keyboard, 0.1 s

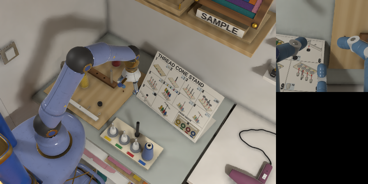R 18 1257 959, 2 100 3, -43 -2 90, 56, tips 0 -36 147, 31 18 146, -31 18 147. Base. Camera 1439, 3 80 59, 100 -4 0

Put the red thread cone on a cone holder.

> a7 w22
